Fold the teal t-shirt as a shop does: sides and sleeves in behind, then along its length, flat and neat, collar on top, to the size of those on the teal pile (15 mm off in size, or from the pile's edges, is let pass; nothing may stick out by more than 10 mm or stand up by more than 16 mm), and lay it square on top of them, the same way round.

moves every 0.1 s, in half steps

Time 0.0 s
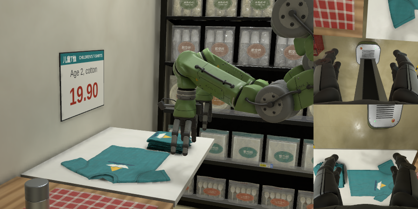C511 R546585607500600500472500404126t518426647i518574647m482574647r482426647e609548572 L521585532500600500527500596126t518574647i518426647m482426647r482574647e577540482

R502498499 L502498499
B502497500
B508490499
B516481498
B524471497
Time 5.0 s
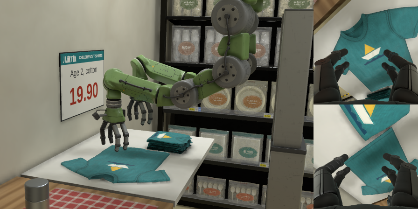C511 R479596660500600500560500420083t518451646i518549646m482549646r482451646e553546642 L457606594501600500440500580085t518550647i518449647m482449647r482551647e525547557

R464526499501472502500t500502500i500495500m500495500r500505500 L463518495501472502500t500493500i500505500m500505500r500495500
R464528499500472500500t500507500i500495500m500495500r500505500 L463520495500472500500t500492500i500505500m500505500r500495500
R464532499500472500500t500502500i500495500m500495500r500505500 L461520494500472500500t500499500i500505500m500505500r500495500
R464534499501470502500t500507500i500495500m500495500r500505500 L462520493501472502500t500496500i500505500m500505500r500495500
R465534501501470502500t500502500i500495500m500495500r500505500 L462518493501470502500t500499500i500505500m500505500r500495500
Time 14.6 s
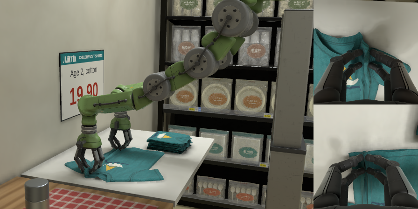C511 R457631662500600501595500468001t518489643i518506641m482508642r482492642e528540647 L434631591500600500405500531019t518518646i518484646m482483646r482517646e502542563

Rt500502501i500498501m500496500r500504500 Lt500505501i500491501m500493501r500508501
Rt500501501i500500501m500498501r500502501 Lt500503501i500493501m500494501r500506501
Ri500500501m500498500r500501500 Lt500499501i500499501m500499501r500500501
Rt500499501i500503501m500501501r500499501 Lt500492497i500512496m500512496r500488496
Rt500495502i500507503m500506502r500494502 Lt500481492i500527489m500527489r500473489
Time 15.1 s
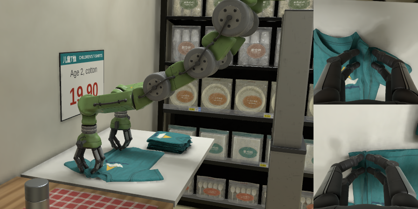C511 R457631662500600501595500468004t518488645i518508644m482509644r482491644e528540647 L434631591500600500405500531026t518521647i518479646m482480646r482521646e501542563

Rt500493502i500510503m500509503r500491503 Lt500474487i500536481m500537481r500464481
Rt500493501i500509502m500509502r500490502 Lt500484493i500523489m500523489r500477489
Rt500494501i500507501m500508502r500492502 Lt500493499i500510498m500512496r500487496
Ri500505501m500506501r500494501 Lt500497500i500504500m500507499r500493499
Rt500497501i500504501m500505501r500495501 Lt500499501i500501501m500504500r500496500
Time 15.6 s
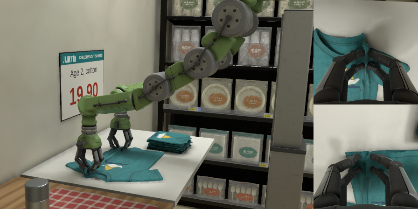C511 R457631662500600501595500468022t518480647i518518646m482519647r482481647e528540647 L434631591500600500405500531001t518510644i518494642m482492643r482509643e502543563

Lt500499501i500500501m500503500r500497500
Rt500499500i500503500 Lt500500501i500498502m500501501r500499501
Ri500502500r500499500 Lt500501501i500498502m500500501r500500501
Rt500501500 Lm500500501
Rt500504499i500496499m500496499r500504499 Lt500501501i500498501m500500501r500501501
Rt500508497i500488496m500489496r500511496 Lt500501501m500499501
Rt500512496i500482494m500483494r500517494 Li500498501
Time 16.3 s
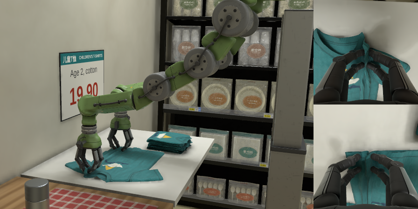C511 R457631662500600501595500468022t518481647i518519646m482519646r482480646e528540647 L434631591500600500405500531004t518511645i518491645m482491645r482510645e502542563

Ri500486495
Rt500504499i500495499m500494499r500506499
Rt500501501i500500501m500499501r500501501 Lr500501501
Rt500500501i500501501m500500501r500500501
Rt500505499i500493498m500493498r500507498 Lt500501501i500498501m500498501r500502501
Rt500511496i500486494m500486494r500515494 Lm500499501r500501501
R503496501t500519490i500474486m500474485r500526485 Lt500497501i500502501m500503501r500497501
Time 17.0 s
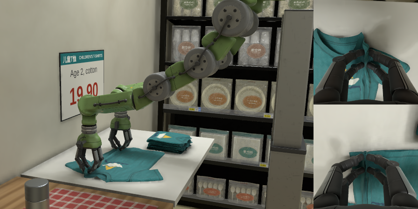C511 R458631662500600501595500468002t518490645i518508644m482509644r482491644e528540647 L434631591500600500405500531006t518511646i518489646m482490646r482510646e502542563

Rt500527484i500465476m500464475r500536476 Lt500496501i500503501
R502498499i500464475r500536475 Lt500496500m500504500r500496500
Rm500464475 Lt500495500i500505500m500506500r500495500
Lt500494500i500506500r500494500
Lm500504499
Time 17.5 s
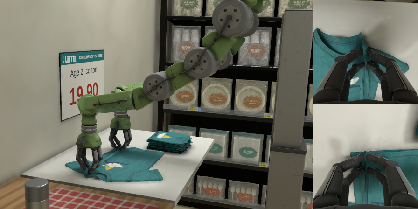C511 R457631662500600501595500468001t518491645i518508644m482508644r482492644e528540647 L434630591500600501405500531001t518508648i518491648m482491648r482509648e501542563

Lt500495498i500506498m500506498r500494498
Lt500482491i500525487m500526487r500475487
Lt500471482i500539473m500540473r500461473
Lt500465476i500546464m500547463r500454463
hold
Lr500454464
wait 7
L505504497
R502494499 L505502497
R502490499 L505496497
R503484498 L505488497
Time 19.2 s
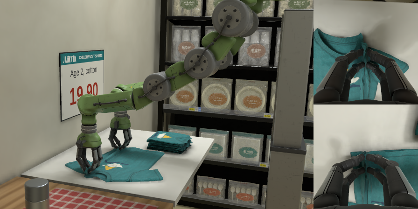C511 R457630662500600501595500468001t518491645i518508644m482508644r482492644e528540646 L434630591500600501405500531000t518507648i518491648m482492648r482508648e502543563

R504478500 L505480497
R504472500 L503474498
R504472500 L503472498
R503472498 L502472496
R503474498 L502472496
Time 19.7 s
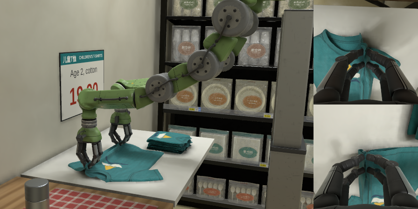C511 R458624662500600501595500468001t518491645i518508644m482508644r482492644e531540646 L434624590500600500405500531000t518507648i518491648m482492648r482508648e504543562

R502472499 L501472497
R502472499 L502472499
R502472499 L502472499
R503474498e496484500 L503474498e497496502
R503474498 L502474496e498496501
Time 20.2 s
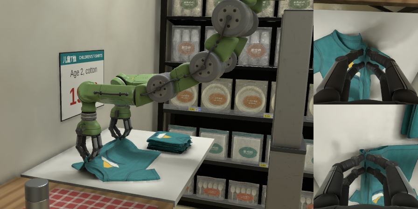C511 R457618662500600501595500469001t518491645i518508644m482508644r482492644e532539645 L434618590500600500405500531000t518507648i518491648m482492648r482508648e505543561

R503476498 L503476498e498494501
R503484498 L502482499
R502486499 L502488499
L502492499
hold
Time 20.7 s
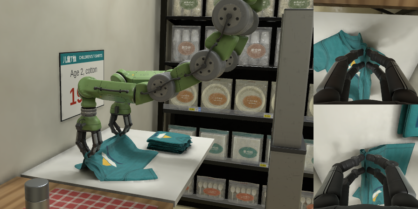C511 R457613661500600501595500468001t518491645i518508644m482508644r482492644e532537645 L434613590500600500405500531000t518507648i518491648m482492648r482508648e505542561

hold
R503498501
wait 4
R502494499 L502494499
R502488499 L501488497
R501482497 L500482496
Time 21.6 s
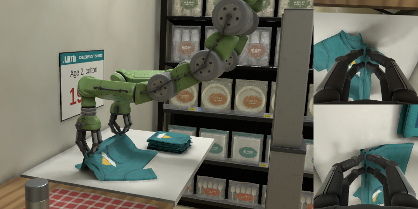C511 R457612662500600501595500469001t518491645i518508644m482508644r482492644e532537645 L433612590500600500405500531000t518507648i518491648m482492648r482508648e505542561

R501478494 L501478494
R500472496 L500472496
R500468496 L500468496
R498462494 L498462494
R498458494 L497458492
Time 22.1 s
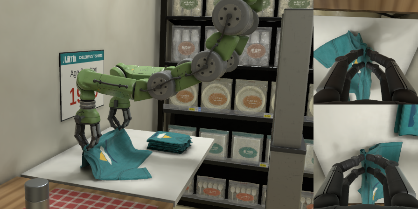C511 R456605660500600501595500469001t518491645i518508644m482508644r482492644e532535645 L433605589500600500405500531000t518507648i518491648m482492648r482508648e505541560

R497456495 L496456493
R496454493 L497454495
R497454495 L497454495
R497454495 L497454492
R497456495 L498456494
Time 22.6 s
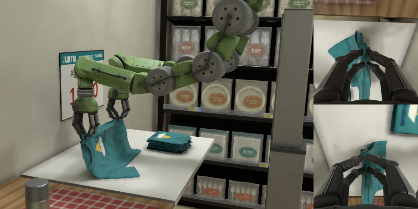C511 R455593659500600501595500469001t518491645i518508644m482508644r482492644e531531644 L431594587500600501405500531000t518507648i518491648m482492648r482508648e504537560

R497456495 L497456495
R498456497 L497456495
R498456497 L497454495
R498454497499500503500 L497454495499500503500
R498454497500498504500 L498454497500500504500
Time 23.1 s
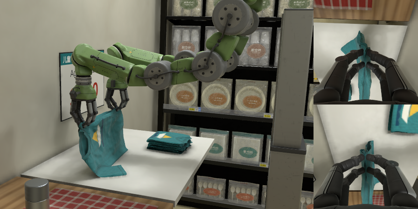C511 R453582658499600501595501469001t518491645i518508644m482508644r482492644e530526644 L429582586499600500405499531000t518507648i518491648m482492648r482508648e502532560

R498454497502500503500 L498454497502500506500
R498454497502500503500 L498454497
R497456495500500504500 L498456497500500504500
R497458495500500504500 L497456495500500504500
R496456498502500503500 L497454495502500503500
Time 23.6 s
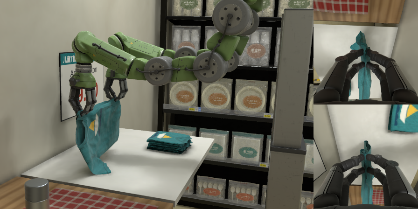C511 R452570657495600502595505469001t518491645i518508644m482508644r482492644e530521643 L428571585495600502405494531000t518507648i518491648m482492648r482508648e502528559

R496454498502500503500 L496454498502500503500
R498454497500500504500 L496456498500500504500
R498454497502500506500 L498456497500500504500
R499460498 L498458497500500504500
R497464499502500503500 L499464498502500503500
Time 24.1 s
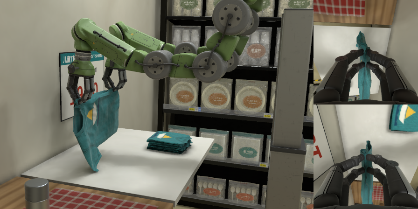C511 R450559656491600503595509469001t518491645i518508644m482508644r482492644e530517643 L426559585491600503405490531000t518507648i518491648m482492648r482508648e501523559

R497470499 L499470498502500503500
R500476500501500502500 L499476498
R502482499499500503500 L502482499499500503500
R502486499 L502486499
hold
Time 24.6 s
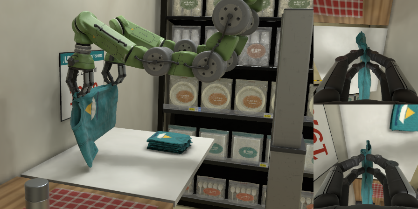C511 R449554656489599504594511469001t518491645i518508644m482508644r482492644e529514643 L426554585489599504406488531000t518507648i518491648m482492648r482508648e501520559

hold
hold
hold
hold
hold
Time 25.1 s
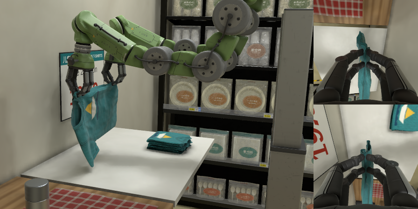C511 R449553656489599504594511469001t518491645i518508644m482508644r482492644e529514643 L425554585489599504406488531000t518507648i518491648m482492648r482508648e501520559

hold
hold
hold
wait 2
R503502501501500502500 L503502501501500502500
R501508502 L502508499
